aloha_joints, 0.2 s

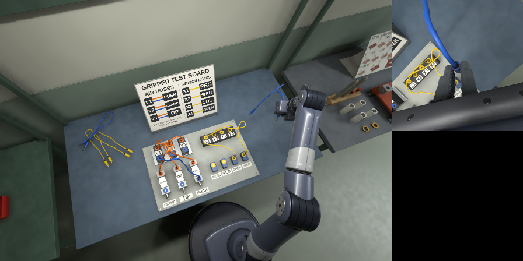R joints 33 32 42 2 88 -4, 538 -303 350, 27 -14 -95, -48 -88 0, 12. Torso joints 438. Base. Camera 298 201 1086, 35 -16 -92, -34 -94 3
[0.577, 0.551, 0.740, 0.029, 1.537, -0.075, 0.11, 0.438, 0.000, 0.000, 0.000]

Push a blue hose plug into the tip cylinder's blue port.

[0.639, 0.452, 0.856, 0.162, 1.423, -0.361, 0.00, 0.438, 0.000, 0.000, 0.000]
